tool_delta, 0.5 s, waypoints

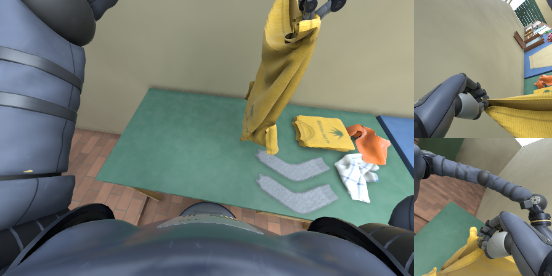R 168 77 271, -17 98 4, -96 -17 21, 0, tips 16 45 122, 21 58 125, 4 55 124, -13 51 122, -28 54 109. L 193 76 486, 47 86 17, -81 50 -29, 0, tips 16 -46 122, 21 -58 126, 4 -55 124, -12 -51 122, -28 -53 110. Base. Head 3 58. Camera 1409, 0 85 53, 100 0 0

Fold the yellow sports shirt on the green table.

R500500500t501512495i499488496m500497498l500500500 L500500500t501486494i499514495m501503498r500500500l500500500 B500500500 E499500
